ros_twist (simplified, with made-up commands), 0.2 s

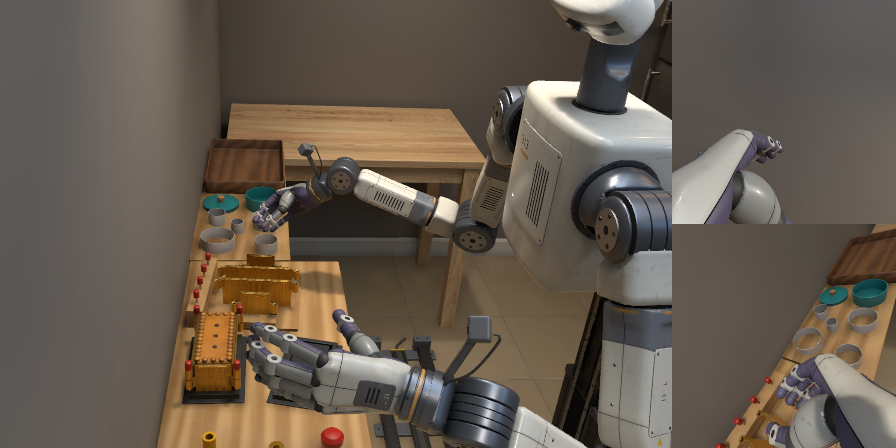R 550 -469 188, 71 43 -56, 32 -90 -28, 28, tips 15 26 125, 21 68 125, 4 68 125, -12 69 122, -27 71 109. L 518 317 474, 52 -85 3, -84 -52 -19, 96, tips 15 12 123, 21 -106 124, 4 -106 125, -13 -107 122, -28 -104 102. Base. Camera 575 958 953, -12 -87 -47, -99 11 6

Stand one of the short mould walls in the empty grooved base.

right_twist: {linear: {x: -0.017, y: -0.038, z: -0.138}, angular: {x: -0.36, y: 0.34, z: -0.52}}
right_gripper: {position: 0.028}
right_thumb: {thumb_x: 0.000, thumb_y: 0.000, thumb_z: 0.000}
right_index: {index_x: 0.000, index_y: 0.000, index_z: 0.000}
right_middle: {middle_x: 0.000, middle_y: 0.000, middle_z: 0.000}
right_ring: {ring_x: 0.000, ring_y: 0.000, ring_z: 0.000}
right_little: {little_x: 0.000, little_y: 0.000, little_z: 0.000}
left_twist: {linear: {x: 0.000, y: 0.000, z: 0.000}, angular: {x: 0.00, y: 0.00, z: 0.00}}
left_gripper: {position: 0.096}
left_thumb: {thumb_x: 0.000, thumb_y: 0.000, thumb_z: 0.000}
left_index: {index_x: 0.000, index_y: 0.000, index_z: 0.000}
left_middle: {middle_x: 0.000, middle_y: 0.000, middle_z: 0.000}
left_ring: {ring_x: 0.000, ring_y: 0.000, ring_z: 0.000}
left_little: {little_x: 0.000, little_y: 0.000, little_z: 0.000}
cmd_vel: {linear: {x: 0.000, y: 0.000}, angular: {z: 0.00}}
